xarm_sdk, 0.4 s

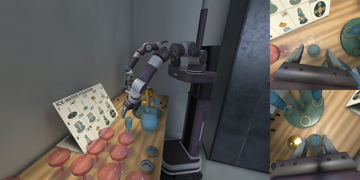R 504 -76 136, -14 39 -91, 95 31 -2, 53. L 573 350 134, 22 -36 -91, -86 -52 0, 74. Base. Camera 622 1030 507, -12 -95 -30, -99 12 1
right.set_servo_cartesian([504.5, -75.9, 136.4, -179.0, -24.2, 107.9])
right.set_gripper_position(476)
left.set_servo_cartesian([573.4, 350.1, 133.7, -179.8, -24.9, -59.0])
left.set_gripper_position(673)
base.move(0.0, 0.0, 0.0)

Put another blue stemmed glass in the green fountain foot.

right.set_servo_cartesian([438.3, -16.3, 124.6, -178.3, -24.5, 124.1])
right.set_gripper_position(383)
left.set_servo_cartesian([573.4, 350.5, 133.7, -179.8, -24.9, -59.0])
base.move(0.0, -0.2, 0.0)
